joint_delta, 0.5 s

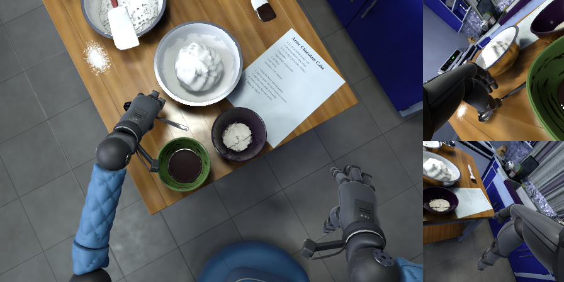R joints 118 1 -90 90 -105 90 -91, 492 90 229, 0 0 -100, 100 0 0, 96, tips 17 -13 122, 29 106 124, 6 107 125, -18 107 121. L joints 33 60 -11 84 62 -57 -9, 591 541 44, 20 8 -98, -97 13 -19, 23, tips 17 -27 124, 25 -67 124, 6 -67 124, -13 -40 67. Torso joints 355. Camera 429 332 976, 14 4 -99, 29 -96 0

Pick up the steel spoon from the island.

L493494499491503512487501t500500500i500500500m500500500r500500500
